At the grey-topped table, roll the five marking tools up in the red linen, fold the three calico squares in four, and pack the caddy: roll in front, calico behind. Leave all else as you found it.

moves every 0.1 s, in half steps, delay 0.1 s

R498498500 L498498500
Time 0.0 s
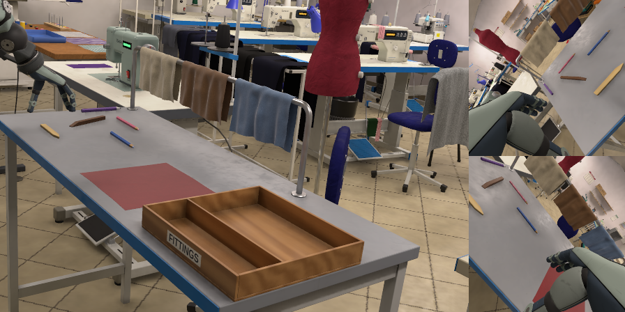C517 R396596623500600499581500559081t513490603i518589604m503590605r489590602e355534546 L328576717500600500420500440080t513510603i518411604m503411605r489410602e247503719

B502498498
B507493492
L498500500 B514485483
B520478474
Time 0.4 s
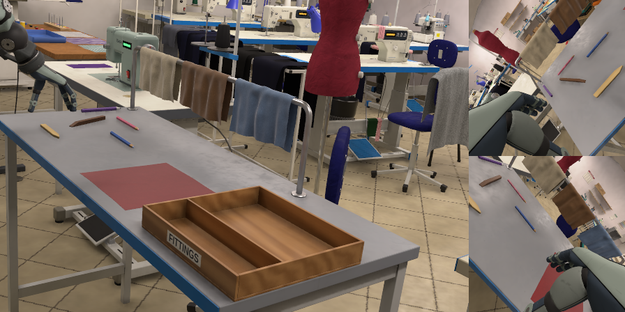C517 R399595620500600499582500557081t513490603i518589604m503590605r489590602e357534543 L333576715501600500418501442080t513510603i518411604m503411605r489410602e254503719

B526470466
B531464460
B536459455
B540455450
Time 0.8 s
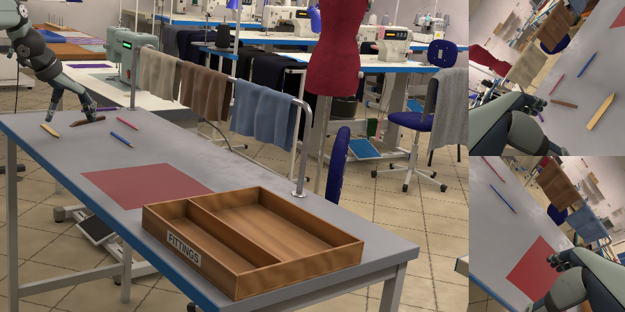C517 R418596598500600499588500547081t513490603i518589604m503590605r489590602e367534527 L364576700500600500412500452080t513510603i518411604m503411605r489410602e285503713

B542452446
B543450443
B544449442
B544448442
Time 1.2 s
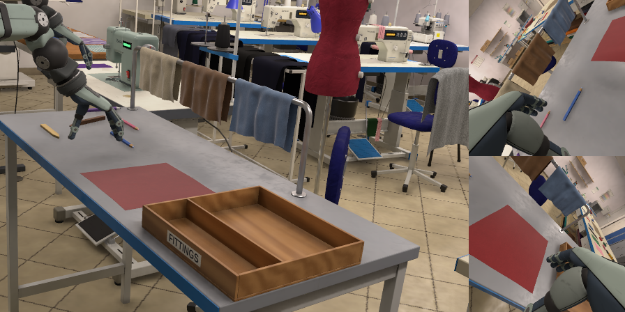C517 R440596563500600499595500531081t513490603i518589604m503590605r489590602e377534501 L404576673500600500405500468080t513510603i518411604m503411605r489410602e328503699

B543449444
B541453447
B538457451
B534461457
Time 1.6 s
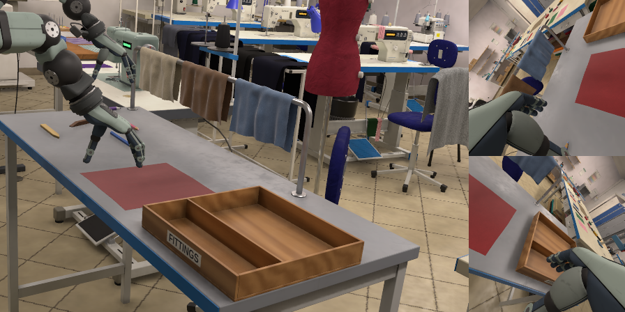C517 R455597526499600500599501515081t513490603i518589604m503590605r489590602e383534476 L437576640500600500401500483080t513510603i518411604m503411605r489410602e366503679

B530466462
B523474470
B518481477
B511488486
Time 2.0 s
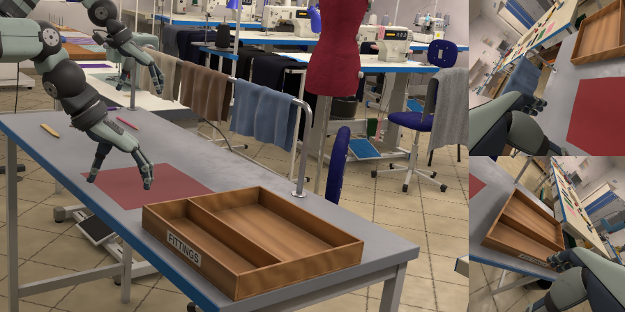C517 R461596503500600500600500506081t513490603i518589604m503590605r489590602e384534461 L454576619500600500400500493080t513510603i518411604m503411605r489410602e387503665

B505495494
hold
hold
hold
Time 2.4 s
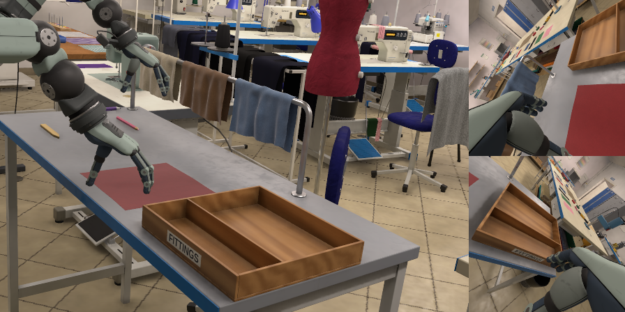C517 R461596502500600499600500505081t513490603i518589604m503590605r489590602e384534459 L455576617500600500400500494080t513510603i518411604m503411605r489410602e389503663

hold
hold
hold
hold
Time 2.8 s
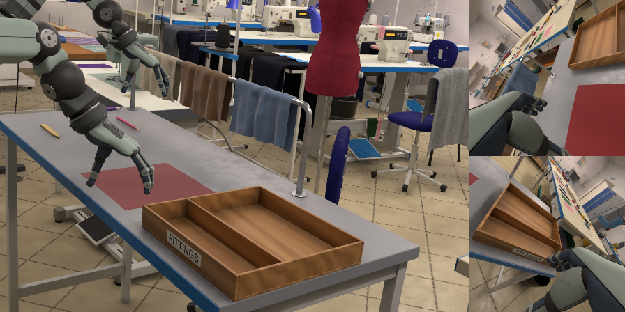C517 R461596501500600500600500505081t513490603i518589604m503590605r489590602e384534459 L456576617500600500400500494080t513510603i518411604m503411605r489410602e389503663

hold
R498498502 L491504513500502500500i500501500m500501500r500501500
L485508527500504500500t500499501m500502500r500502500
L478514542500506500500t500495501i500503501
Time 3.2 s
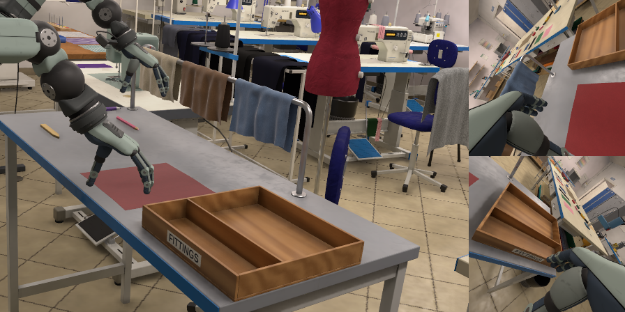C517 R461596501500600500600500505081t513490603i518589604m503590605r489590602e384534459 L454577619500600500400500496080t513510603i518412604m503411605r489411602e388504666

L471518555500508500500t500486503i500507502m500505500r500504500
L463524571500510500500t500498501i500503501m500503500r500503500
L458528580500510500500t500495501i500505501r500505500
L455530586500512500500t500482502i500513501m500506501r500503500e447580595
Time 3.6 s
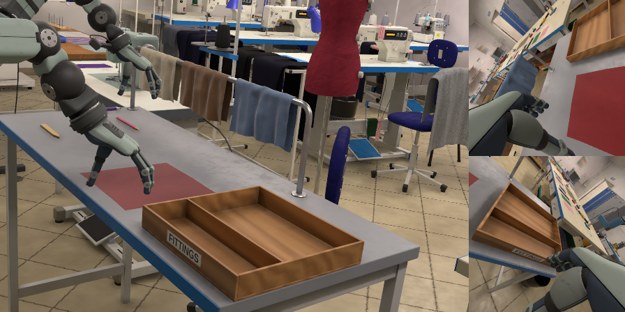C517 R461596501500600500600500505081t513490603i518589604m503590605r489590602e384534459 L447582633500600500400500502075t513503605i518417606m503415605r490415602e379512681

L455530586500512500500t500501499i500501499m500503500e446612601
L455530586500512500500t500501500i500498500m500501500r500503500e443630591
L455530586500512500500t500495500i500501500m500503500r500505500e435630570
L454530584500512500500t500506499i500499500m500501500r500501500e431630550
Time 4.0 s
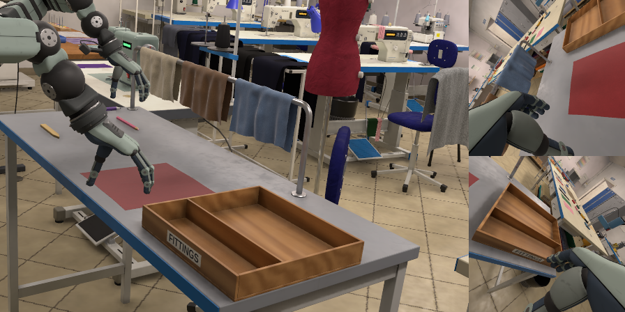C517 R461596502500600500600500505081t513490603i518589604m503590605r489590602e384534459 L438589652500600499401500512067t513499606i518420606m503418605r490419602e366538700

L454530582502512500500t500502498i500501499m500505500r500503500e437630532
L456530582502512500500i500499499m500504500r500504500e440624516
L456530582502512500500t500500499i500501499m500504500r500505500e438598502
L453532586502512502500t500498500i500503500m500505500r500505500e430570493
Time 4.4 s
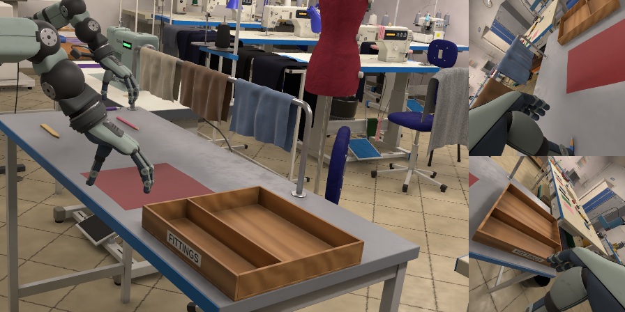C517 R461596502500600500600500505081t513490603i518589604m503590605r489590602e385534459 L429596669501600499402501521065t513500605i518422606m504423606r490423602e351565704

L454530584502512502500t500495500i500504500m500505500r500505500e437548488
L456526582500512500500t500496500i500504500m500505500r500504500e439530486
L456530582500512500500t500497500i500504500m500505500r500504500e441514486
L456528582502512500500t500496500i500504500r500503500e451498489
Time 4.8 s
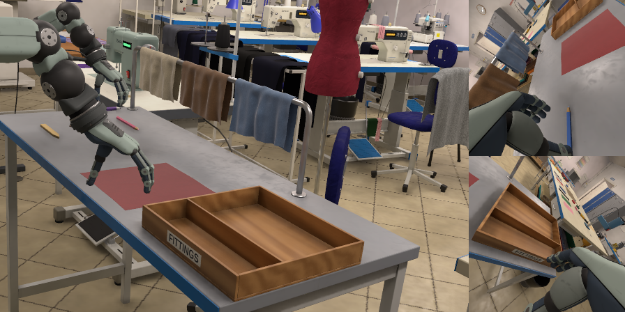C517 R461596502500600500600500505081t513490603i518589604m503590605r489590602e385534459 L419603688500600499405500530055t513496605i518426605m504429606r490428602e337573701

L458524582502512500500i500504500m500504500r500504500e455482490
L458522584502512500500t500496500i500504500e466468495
L457522586502512500500t500497500i500504500m500503500r500504500e474462495
L458522582500512500500t500496500i500505500e486456499
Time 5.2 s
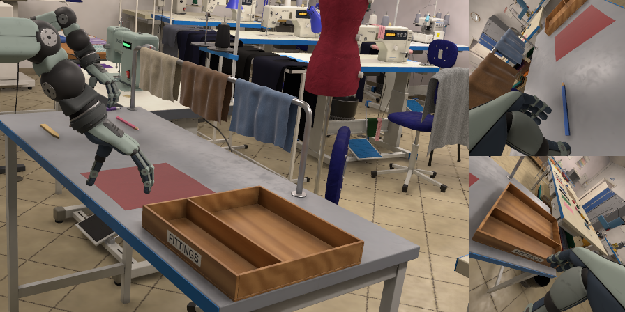C517 R461596502500600499600500505081t513490603i518589604m503590605r489590602e385534459 L410609706500600499408500538047t513492605i518431606m504433606r490432602e329567699

L458522584500512500500t500496500i500505500m500503500r500503500e498448502
L460520584502512500500t500496500e514448505
L458522584502512500500t500496500i500503500m500503500r500503500e525450508
L463522575500512500500t500496500e541458510
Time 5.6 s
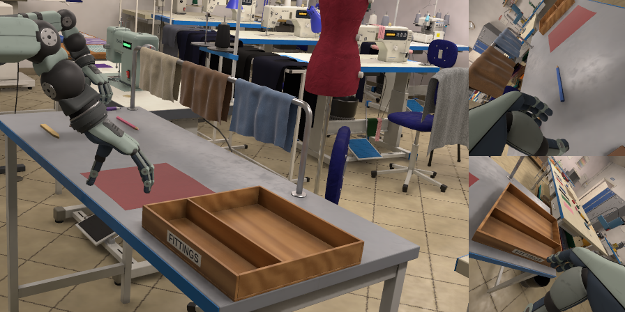C517 R461596502500600499600500505081t513490603i518589604m503590605r489590602e385534459 L401613725500600499411501546039t513488605i518436606m504436606r490435602e331556700

L468524563500510500500t500492499i500505499m500503499e549470509
L476528544502506500500t500499500i500501500m500501500e536484505
L483532529t500497500i500502500m500502500e524496502
L489530513t500501500i500499500m499500500e512502501
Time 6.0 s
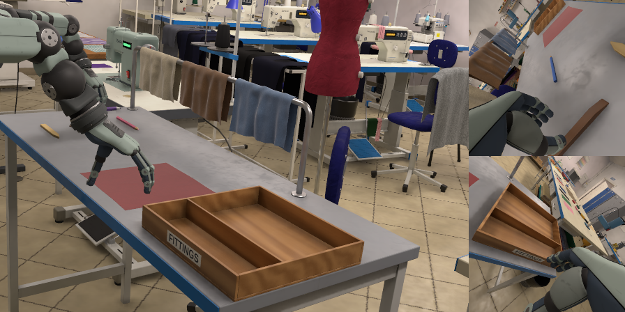C517 R461596502500600499600500505081t513490603i518589604m503590605r489590602e385534459 L396620736500600500414501551033t513483605i518438605m504438605r490437602e339552702

L496524502500500500500e504506502
L498514498i500499500m500499500
hold
hold
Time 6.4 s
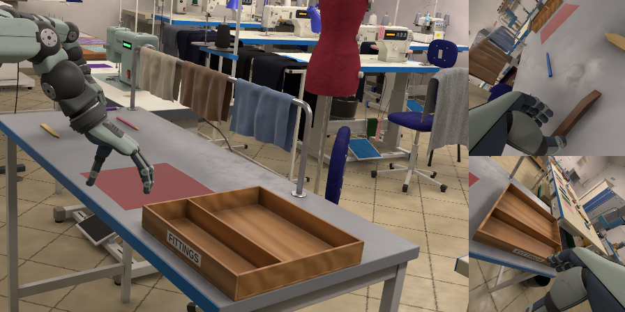C517 R461596502500600499600500505081t513490603i518589604m503590605r489590602e385534459 L396623736500600500414501551033t513484604i518438605m503437605r490437602e339553702

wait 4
L496496498
hold
hold
hold
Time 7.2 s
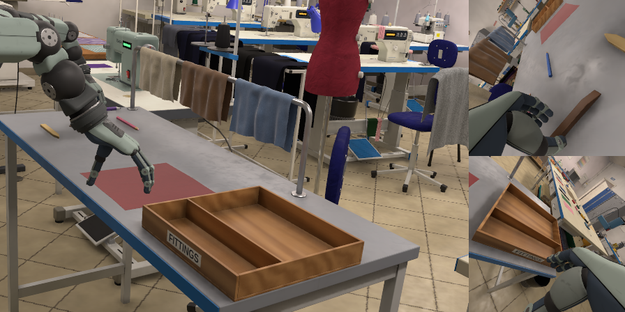C517 R461596502500600499600500505081t513490603i518589604m503590605r489590602e385534459 L395623736500600500414500551033t513484604i518438605m503437605r490437602e339553702

L500502498
L500506498
L500508496
L500508496
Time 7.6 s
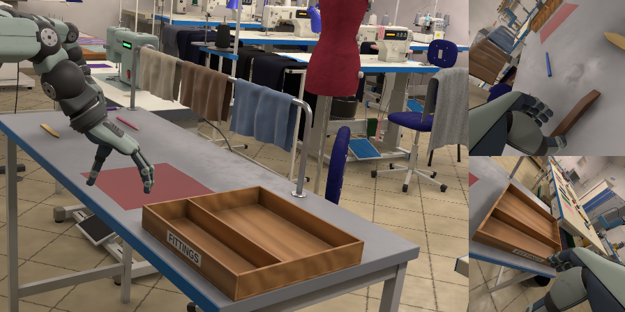C517 R461596502500600499600500505081t513490603i518589604m503590605r489590602e385534459 L396624736500600500414500551033t513484604i518438605m503437605r490437602e339553702

L500508496
L498510496
L498510498
L498508500
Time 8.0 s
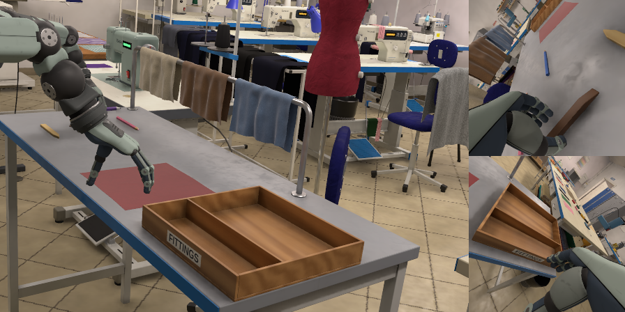C517 R461596502500600499600500505081t513490603i518589604m503590605r489590602e385534459 L396627736500600500414500551033t513484604i518438605m503437605r490437602e339554702

L498508498
L498508498
L498506500
L498506500
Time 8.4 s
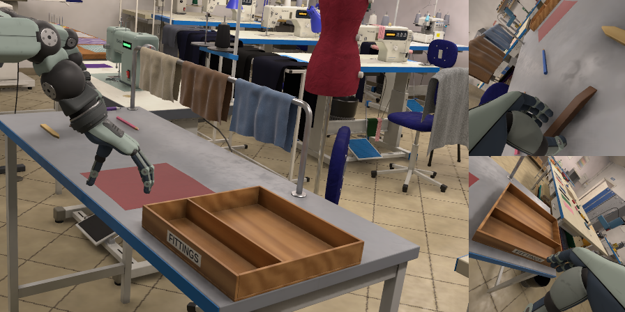C517 R461596502500600499600500505081t513490603i518589604m503590605r489590602e385534459 L396629736500600500414500551033t513484604i518438605m503437605r490437602e339555703

L498504498
L498504498
L498504498
L498504498
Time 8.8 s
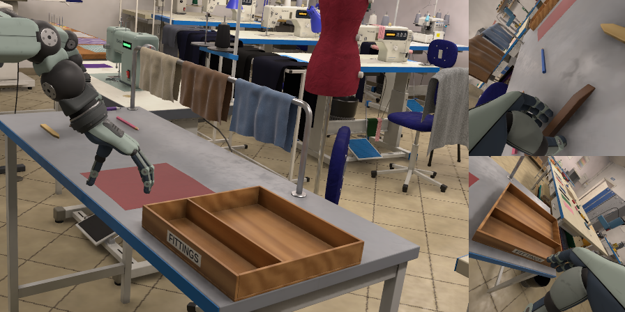C517 R461596502500600499600500505081t513490603i518589604m503590605r489590602e385534459 L396630736500600500414500551033t513484604i518438605m503437605r490437602e339555703

hold
L498498498
hold
hold
L498498500
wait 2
Lt500498500i500502500m500503500r500502500
Lt500495500i500505500m500505500r500505500
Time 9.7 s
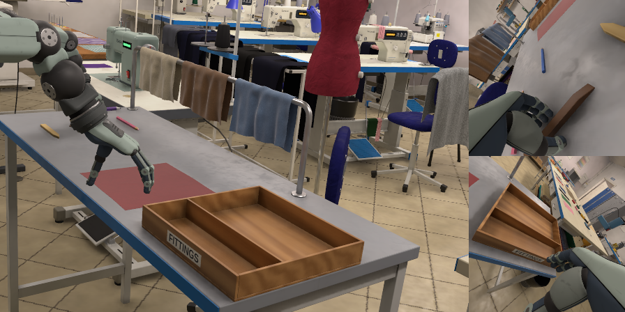C517 R461596502500600499600500505081t513490603i518589604m503590605r489590602e385534459 L396630736500600500414500551033t513483604i517438605m504438605r490437602e339555703

Lm500505500
Lt500496500i500505500m500505500r500505500
Lt500496500i500504500m500504500r500504500
Lt500499500i500501500m500501500
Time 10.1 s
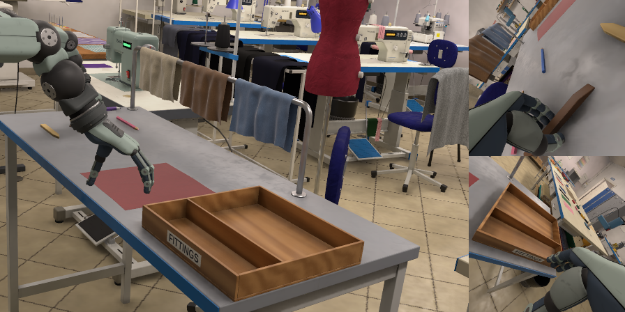C517 R461596502500600499600500505081t513490603i518589604m503590605r489590602e385534459 L396630736500600500414500551022t513479604i517444605m504444605r490443602e339555703

Lt500493498i500504499m500502499
Lt501488497i500507498m500504499
Lt501490498i500506499m500503499r500506500
Lt501491498i500505499m500503499
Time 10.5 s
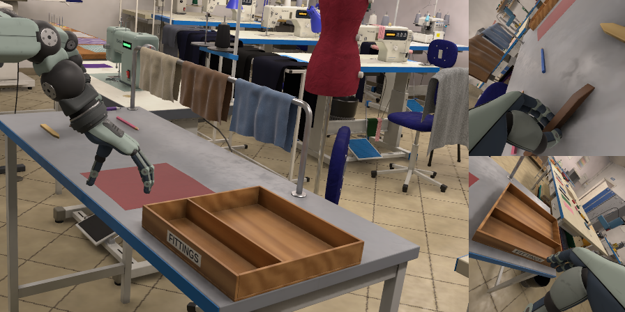C517 R461596502500600499600500505081t513490603i518589604m503590605r489590602e385534459 L396630736500600500414500551011t513471603i518448604m504447605r490446602e339555703

Li500505498
Lt501491497i500507498m500504499r500502499
Lr500502499
hold
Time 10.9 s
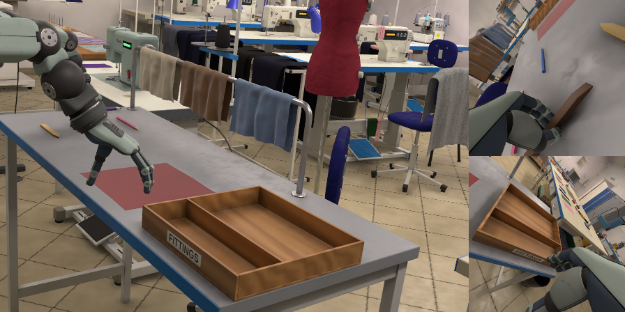C517 R461596502500600499600500505081t513490603i518589604m503590605r489590602e385534459 L396630736500600500414500551010t514471603i518449605m504448604r490449602e339555703

Lt500490497i499507498
Lr500501500
hold
L498494498
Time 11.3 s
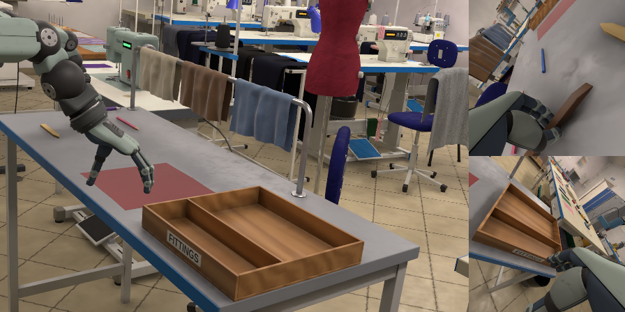C517 R461596502500600499600500505081t513490603i518589604m503590605r489590602e385534459 L396630736500600500414500551010t513471603i517449605m503449604r490449602e339555703

L498482498
L498466498
L500448496
L503440486500498500500
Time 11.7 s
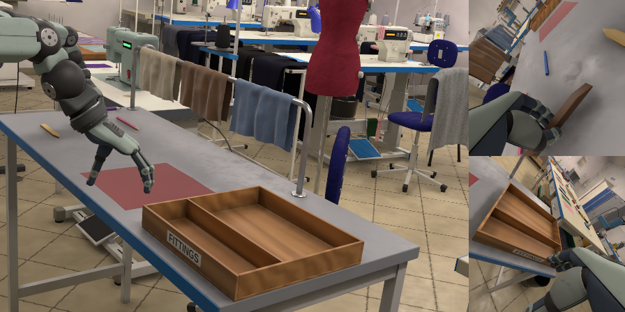C517 R461596502500600499600500505081t513490603i518589604m503590605r489590602e385534459 L396624735500600500414500551010t513471603i517449605m503449604r490449602e338553702

L511444467500492500500
L521458448500484500500
L529476428500476500500
L534488415500470500500
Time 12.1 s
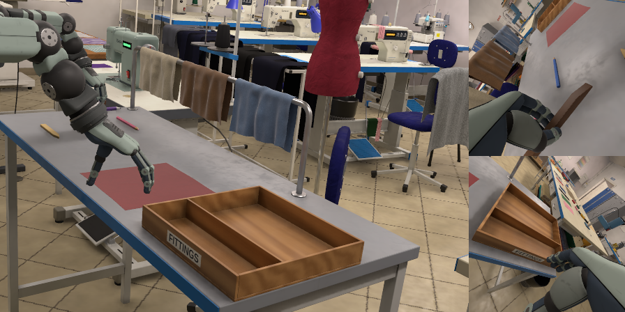C517 R461596502500600499600500505081t513490603i518589604m503590605r489590602e385534459 L400615725500600500409500541010t513471603i517449605m503449604r490449602e328553699

L537494409500470500500
L539494405500470500500
L539496405500470498500
L539496407498470498500
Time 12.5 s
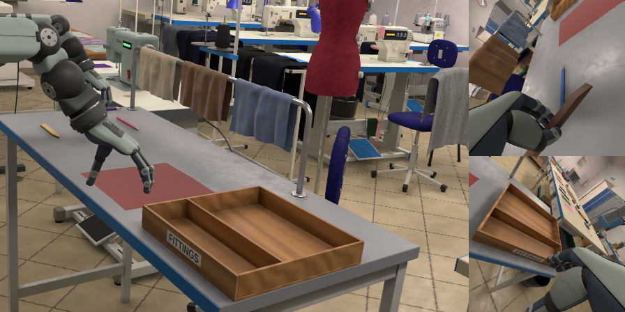C517 R461596502500600499600500505081t513490603i518589604m503590605r489590602e385534459 L409614706500600500402500519010t513471603i517449605m503449604r490449602e321557697

L539496405498470500500t499490497i500508498m500502500r500502499
L539496407500470500500
L539496407500470500500
L539496407498470498500
